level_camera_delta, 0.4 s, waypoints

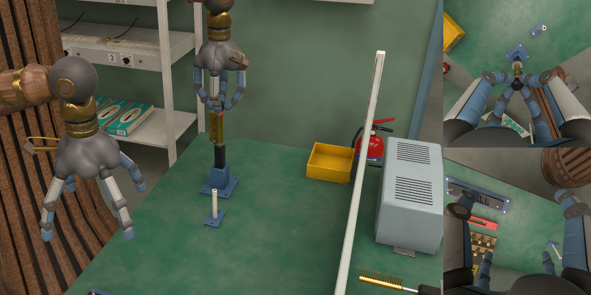R -261 577 746, 0 100 0, 70 0 71, 195, tips 0 -110 179, 109 0 179, 0 109 179, -109 0 179. L -9 515 1123, 0 100 0, -19 0 -98, 22, tips 0 20 178, 21 0 178, 0 -21 179, -21 0 179. Camera 1550, 0 50 86, 100 1 0

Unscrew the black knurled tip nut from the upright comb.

R500500500500500500500 L500500499500574500510t500506500i506500500m500494499r494500499
